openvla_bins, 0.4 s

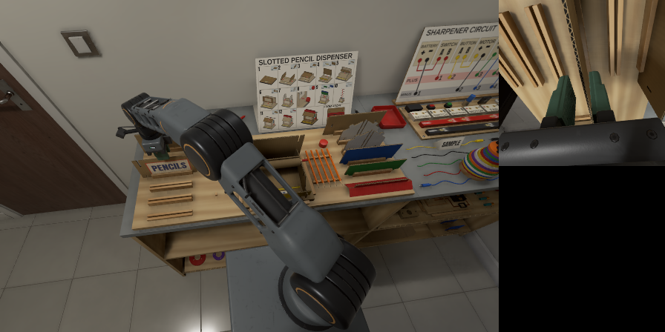R -289 -44 767, 1 57 82, -14 -81 57, 20. Base. Head -8 55. Camera 752, 0 -57 -82

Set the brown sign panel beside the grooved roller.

127 128 129 126 127 128 55 128 128 128 128 128
